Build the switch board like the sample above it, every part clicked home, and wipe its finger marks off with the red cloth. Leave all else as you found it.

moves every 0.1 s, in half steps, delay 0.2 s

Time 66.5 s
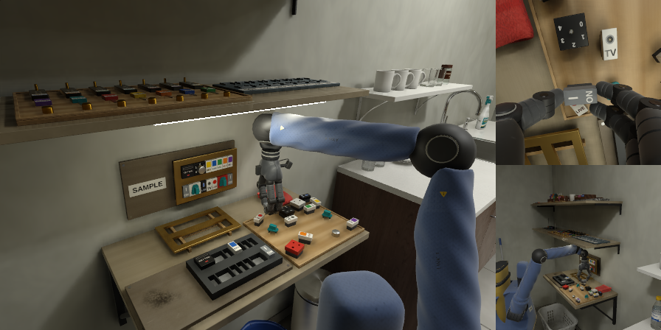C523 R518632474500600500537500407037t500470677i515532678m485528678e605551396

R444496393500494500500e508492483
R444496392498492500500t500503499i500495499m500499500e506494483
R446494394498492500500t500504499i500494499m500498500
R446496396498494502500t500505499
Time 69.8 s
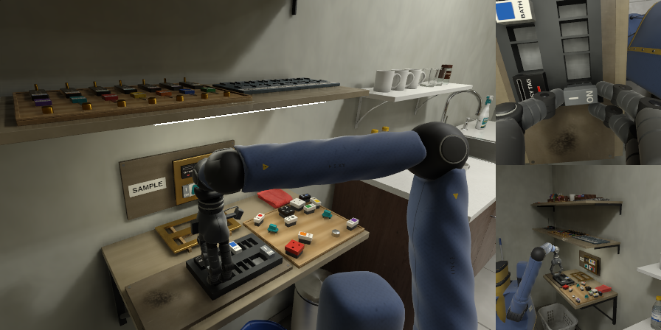C523 R481635399501600499547499412036t500470677i515532679m485526677e597550393

R498506498
R498504498m500501500
R498502498
R498502498
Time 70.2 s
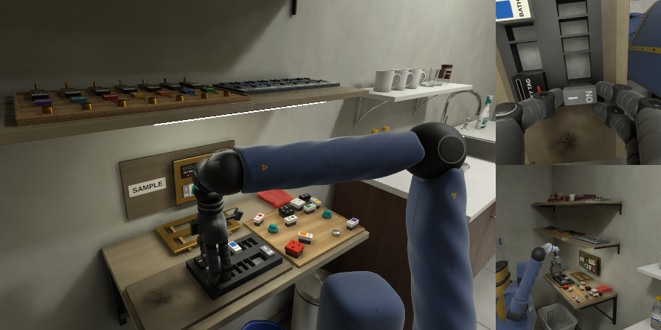C523 R481636399501600499546498411038t500470677i515532678m485528678e597551394

R498504498
hold
hold
hold
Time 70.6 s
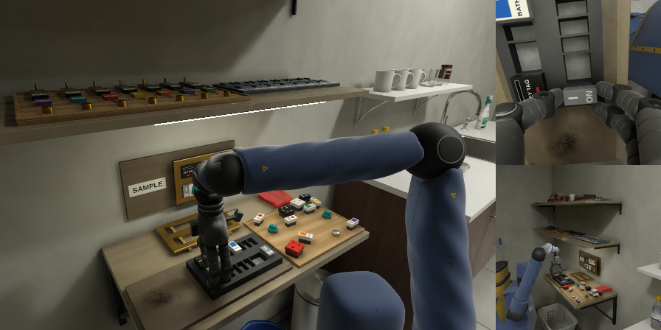C523 R481637399501600499546498411038t500470677i515532678m485529678e597551395

Rt500510497i500490498m500494499
R498500498t500522492i500480495m500484496
R498506498494502497500t500534485i500470490m500475491
R498510500489500494500t500534484i500466488m500478491
R498516498491500495500t500532485i500464487m500487495
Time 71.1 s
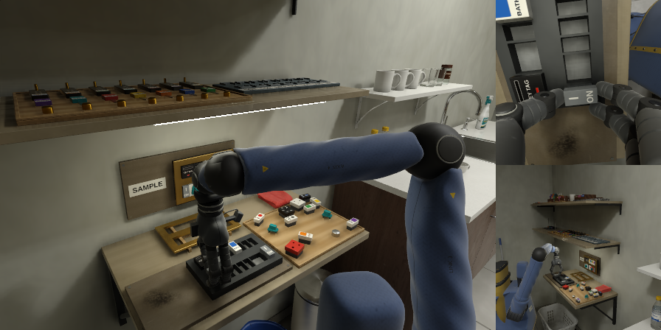C523 R480637399501600498546498411030t500474676i515533679m485519676e596551395

R501516494t500529488i500467489m500499501
R501512494t500526489i500469490m500503502
R501512494t500525490i500471491m500499500
Rt500523491i500472491m500499500
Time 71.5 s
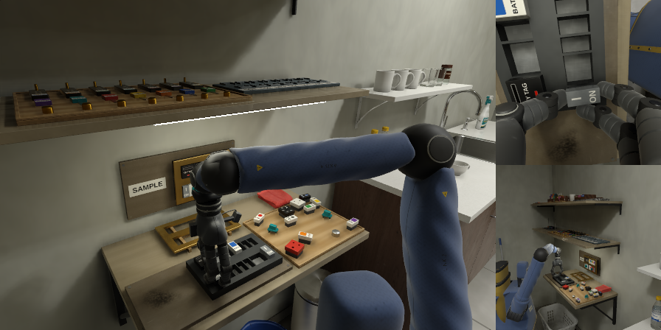C523 R480639400503600494546493411023t500476674i515534679m485508672e595552397

Rt500522492i500472492m500501500
Rt500516494i500479494m500501500
R501506494t500506499i500493499m500501500
R501500494t500499500i500501500
Rt500498500i500502500m500502501
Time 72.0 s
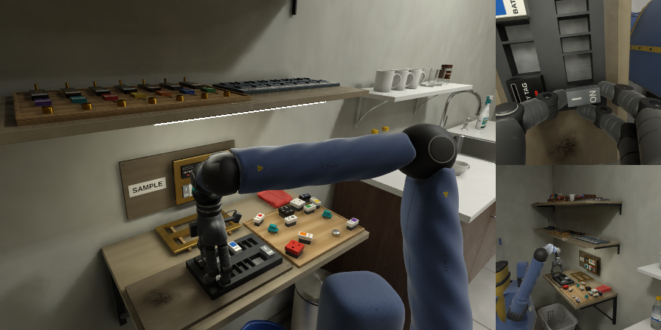C523 R480639400503600494545493411024t500476674i515535679m485509672e595552397

Rt500497500i500503500m500504501
Rt500497500i500504500m500505501
R501498496t500490501i500505499m500523504
R501482496t500488502i500501499m500528505
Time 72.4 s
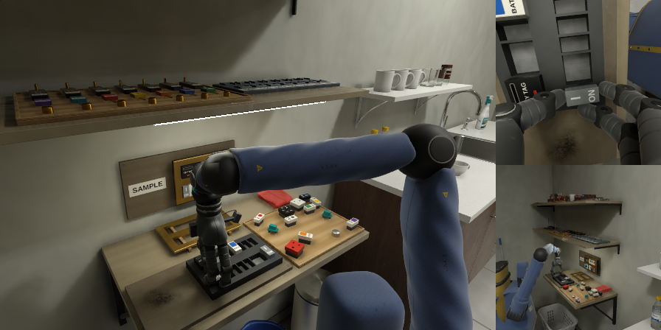C523 R480639400503600493546493411030t500472675i515538679m485512672e595552397

R501466496t500488502i500498499
R501460494500498498500t500496501i500497499m500509502
R506466489t500501500i500497500
R514480474500494500500i500498500
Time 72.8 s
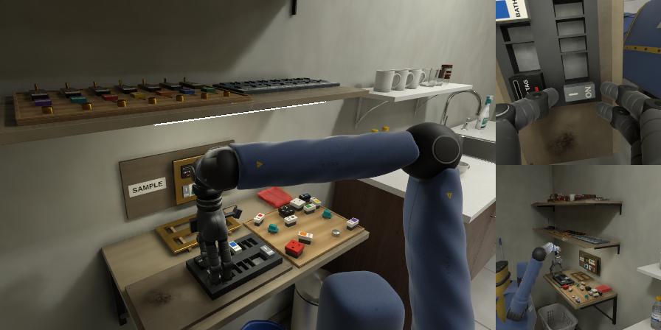C523 R481633399503600493546492412055t500460677i515538678m485537677e595550392

R523492463500492500500e530496490
R525502463500492500500
R518506470
R506508485
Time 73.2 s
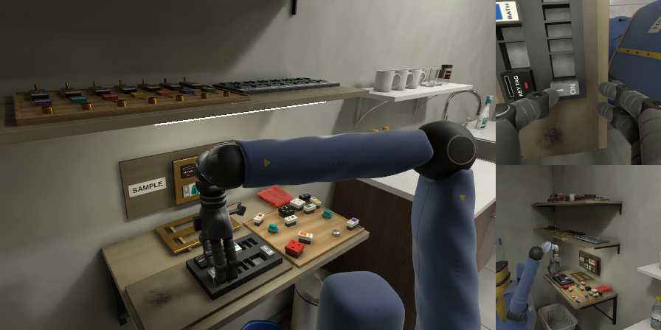C523 R485631393504600493550492414052t500462676i515536678m485536678e599549389

R499508494498498498500
R498510498
R498510498500500500500
R500514498
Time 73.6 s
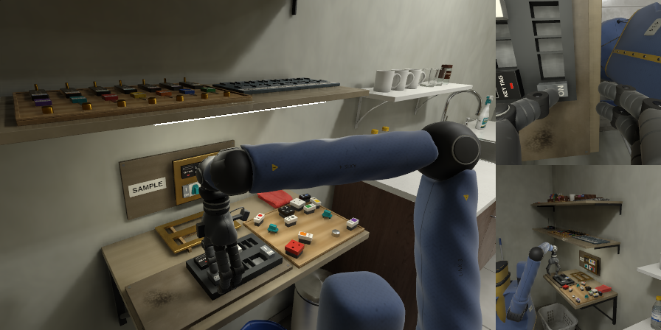C523 R486633391505600493552491415052t500462676i515536678m485536678e600549390

R501520496
R501524494t500500501
R501530494
R501530494
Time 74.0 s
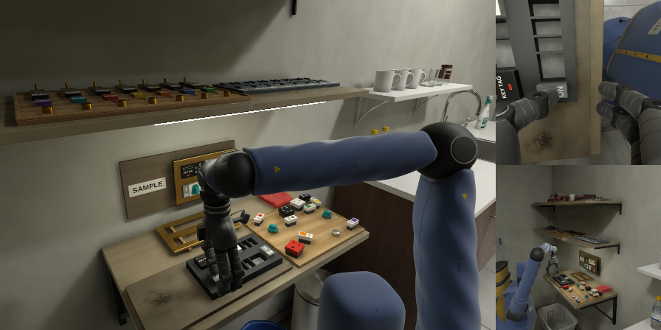C523 R486635391503600494551494414052t500462676i515536678m485536678e601550393

R501536494
R501536496t500501502
R501536496
Rt500500503
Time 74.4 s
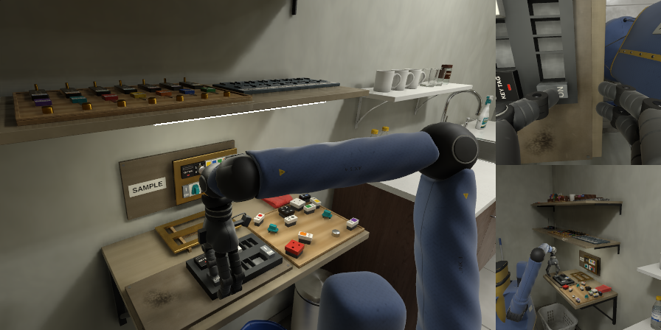C523 R486636391501600497551497414051t500462675i515536678m485536678e602550394

hold
R501532494489500492500t500494504i500506500m500505501
R501514496495500495500t500486504i500511500m500511501
R498498498498500498500t500484504m500510500
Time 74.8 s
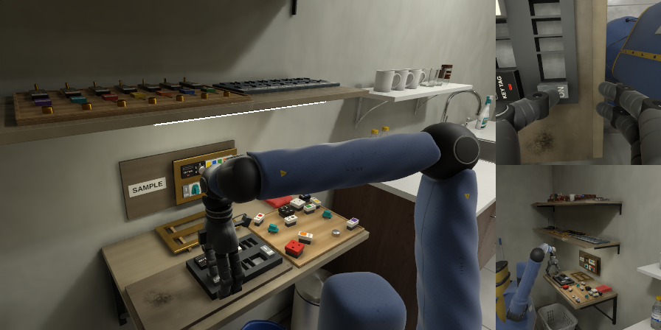C523 R486636391501600498551498414052t500463675i515537678m485537678e602550393

R498488500498502500500t500482503
R499484504498502500500t500486501
R506488517498506500500t500500498
R512494534498514498500t500505498
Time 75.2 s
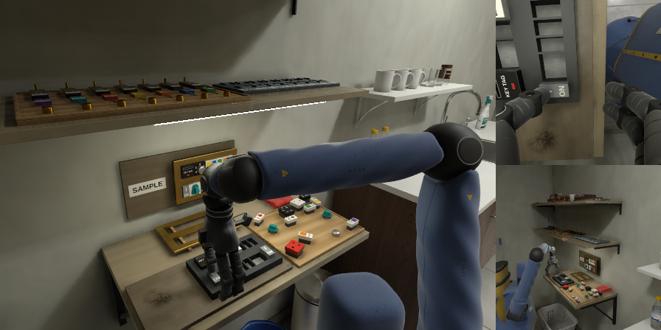C523 R486634392500600500551500414079t500445679i515547678m485547678e603550391

R520498563500522498500t500506498e515502506
R527498584500528500500t500503499e521504509
R533498597500532500500t500502499
R536500604502534500500
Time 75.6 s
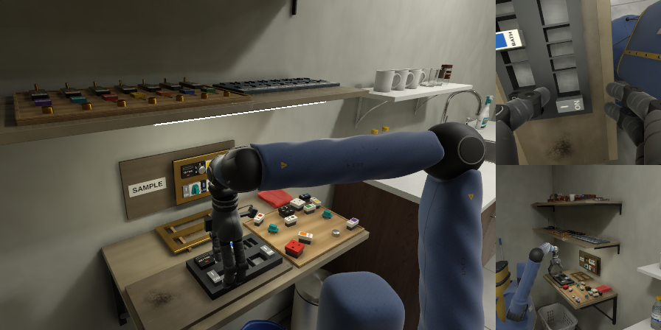C523 R491633404500600499537499407074t500450677i515547678m485547678e607550393

R536500608502536498500
R536498608502536498500e507504509
R534498606502536498500e504494488
R536498606504536499500e500494488
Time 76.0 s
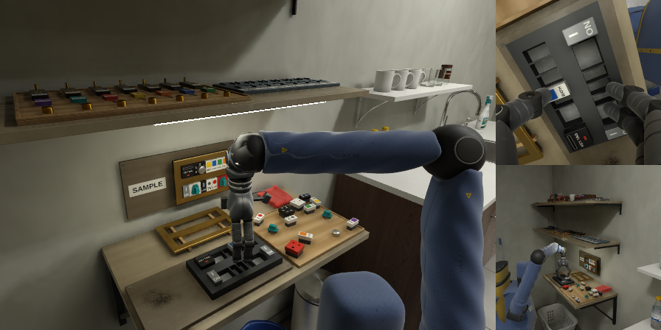C523 R499633428500600498512498401073t500452676i515547678m485547678e610552397

R536498608504536499500e495502505
R536498608502534500500e491508519
R534498606502534500500e485502508
R533498597504534499500e476498497
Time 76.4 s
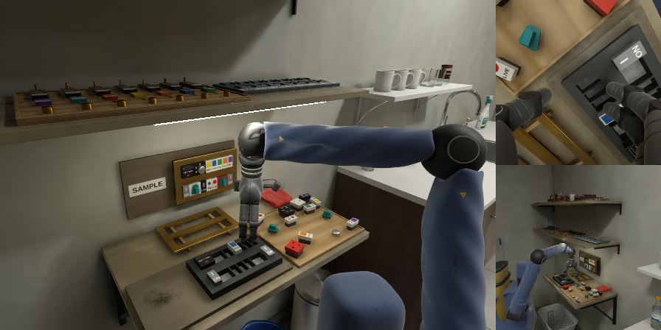C523 R506633451499600499486499401073t500452676i515547678m485547678e609552398

R527496582504528499500e475500503
R521496569504522499500
R517498553502518498500
R511500536502514498500
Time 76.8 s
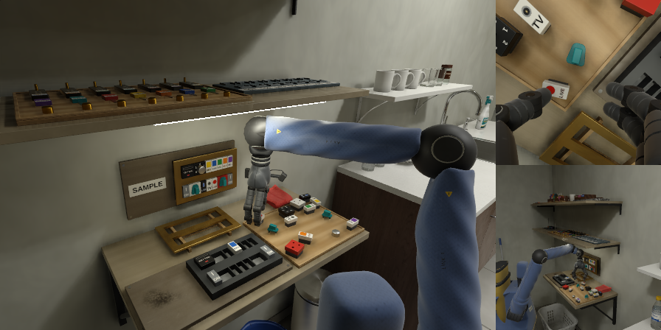C523 R513633470499600499466499406073t500452676i515547678m485547678e605553399

R506504519
R501506506
R498504500
hold
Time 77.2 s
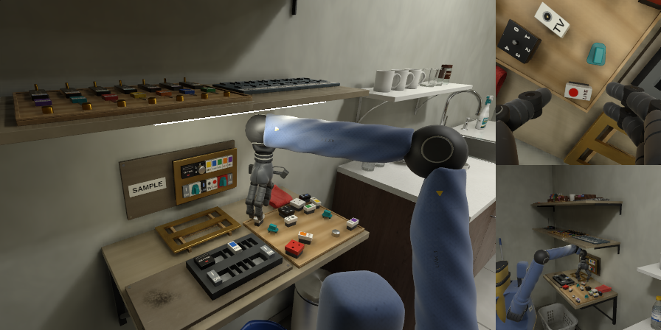C523 R515634475500600500460500408073t500452676i515547678m485547678e603554401

hold
hold
R498512498t500508500i500492500m500492500
R496528499t500512500i500488500m500488500
